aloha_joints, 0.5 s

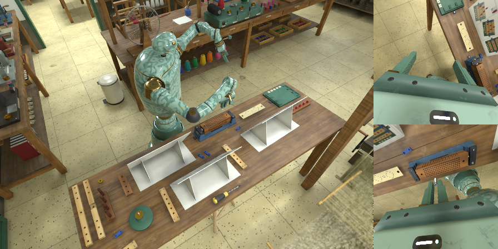R joints 85 27 -64 88 140 -137 -19, 504 -124 254, -12 11 -99, -76 -65 2, 10. L joints 129 69 -101 126 117 -104 -83, 462 312 355, 46 6 -88, 15 -99 1, 92. Torso joints 321. Base. Camera 588 -1213 1279, -21 64 -74, 97 25 -6
[2.248, 1.207, -1.758, 2.197, 2.050, -1.817, -1.441, 0.84, 1.489, 0.470, -1.123, 1.535, 2.436, -2.398, -0.332, 0.09, 0.321, 0.000, 0.000, 0.000]

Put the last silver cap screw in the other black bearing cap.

[2.250, 1.208, -1.756, 2.197, 2.052, -1.818, -1.442, 0.84, 1.323, 0.138, -1.051, 1.227, 2.053, -2.306, -0.528, 0.06, 0.321, 0.000, 0.000, 0.000]
